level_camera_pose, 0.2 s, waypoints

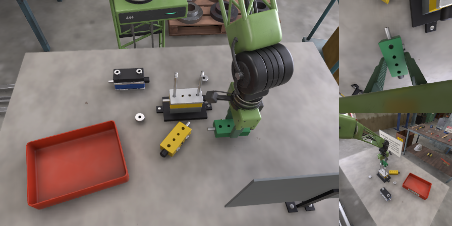R 194 594 328, 0 100 0, -9 0 100, 44. Base. Camera 638, 3 85 53, 100 -3 0
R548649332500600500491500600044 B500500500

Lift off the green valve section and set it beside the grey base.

R548651332500600500491500600034
